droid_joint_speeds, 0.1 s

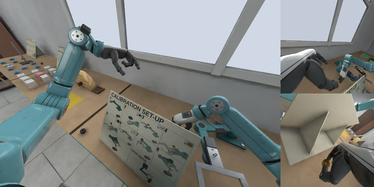R joints 58 30 -49 96 82 -82 -46, 465 -83 98, 1 0 -100, -10 99 0, 11, tips 18 28 107, 18 64 108, 7 44 65. L joints 70 38 -18 90 103 -90 33, 500 172 385, -41 -71 -58, -87 50 0, 43, tips 15 -7 124, 15 -87 126, 6 -43 74. Torso joints 285. Base. Head 17 39. Camera 159 25 552, 75 23 -63, 29 -96 0

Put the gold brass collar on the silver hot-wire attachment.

[-0.10, 0.54, 0.26, 0.69, 0.34, -0.21, 0.29, 1.00, 0.000, 0.000, 0.000, 0.000, 0.000, 0.000, 0.000, 0.000, 0.000, 0.00, 0.00, 0.00, 0.00, 0.00, 0.00, 0.00, 0.56, 0.000, 0.000, 0.000, 0.000, 0.000, 0.000, 0.000, 0.000, 0.000, 0.000, 0.000, 0.000, 0.00, 0.00, 0.00]
